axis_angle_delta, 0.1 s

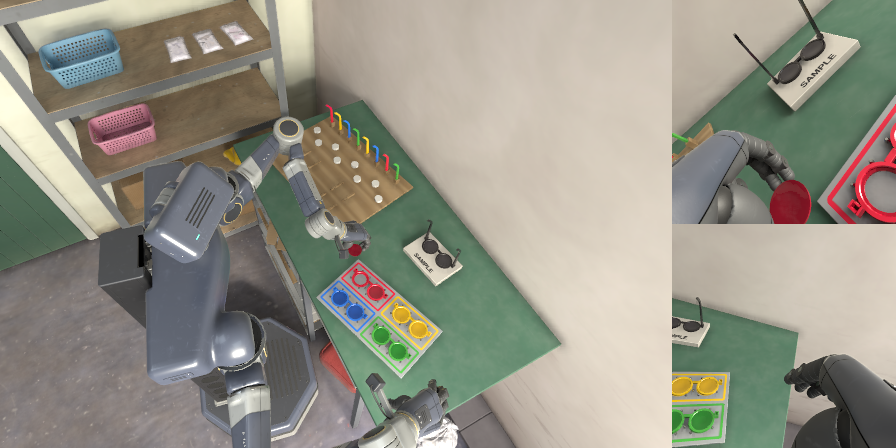R 422 -396 308, 1 39 -92, 100 6 3, 96, tips 15 -12 123, 21 106 124, 4 106 125, -13 107 122, -28 104 102. L 457 116 69, 0 0 -100, -99 -17 0, 42, tips 15 -18 124, 24 -74 125, 6 -74 125, -10 -40 64, -21 -39 58. Base. Camera 214 -544 1274, 14 53 -83, 97 -26 0

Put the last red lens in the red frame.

right position: 0.0 0.0 0.0
left position: -0.1 -4.9 -0.2; rotation: -0.12 -0.06 -0.99 4.5; gripper: 3.8; thumb: 0.0 -0.3 0.0; index: 0.0 0.1 0.0; middle: 0.0 0.2 0.0; ring: 0.0 0.0 0.0; little: 0.0 0.0 0.0
base: 0.0 0.0 0.0
